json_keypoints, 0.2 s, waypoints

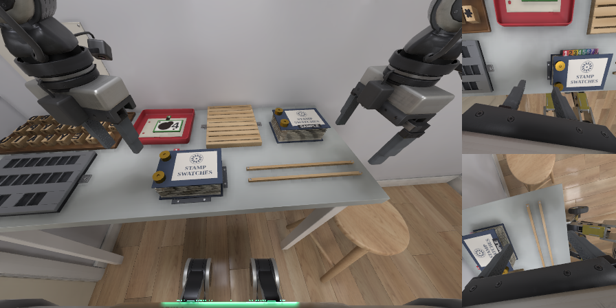R 361 -270 122, 0 0 -100, -100 -7 0, 110. L 330 211 134, 0 0 -100, -20 -98 0, 53. Base. Head 0 49. Camera 118 0 343, 66 0 -75, 0 -100 0
{"right": {"points": [360.9, -269.6, 241.9, 425.9, -265.0, 121.9, 296.2, -274.6, 121.8]}, "left": {"points": [329.3, 210.9, 253.9, 322.2, 175.1, 133.9, 337.1, 246.5, 133.9]}, "base": [0.0, 0.0, 0.000], "head": [-0.001, 0.848]}

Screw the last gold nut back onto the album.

{"right": {"points": [360.9, -269.4, 241.6, 425.8, -264.9, 121.6, 296.2, -274.5, 121.5]}, "left": {"points": [316.6, 232.5, 262.2, 321.8, 194.3, 142.1, 310.7, 271.3, 142.3]}, "base": [0.0, -0.1, 0.000], "head": [-0.004, 0.847]}
